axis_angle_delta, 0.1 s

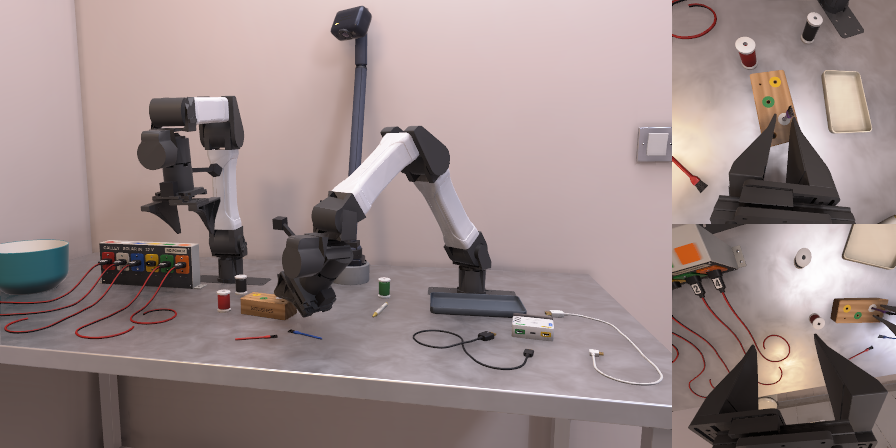R 273 -285 168, -8 3 -100, 2 100 3, 75. L 306 -82 53, -40 -59 -71, -83 56 0, 20. Camera 1305 247 342, -97 -21 -15, -21 98 0

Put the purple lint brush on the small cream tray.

left position: -0.3 -0.1 -0.2; rotation: 0.55 0.79 -0.26 0.3; gripper: 0.0
